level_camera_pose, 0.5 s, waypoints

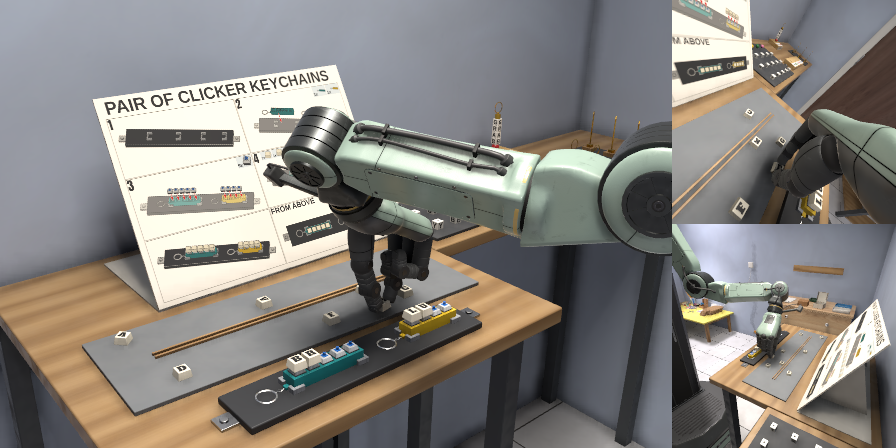R 61 453 867, 0 100 0, 73 0 68, 1, tips 19 41 149, 22 70 151, 8 52 82, -14 49 73. Base. Camera 486, 0 38 93, 100 0 0
R515613467500600500573500568001t500500500i500500500m500500500r500500500 B500500500

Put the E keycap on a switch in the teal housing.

R509606449500600498500502600000t501506499i501494498m500501498r500500499
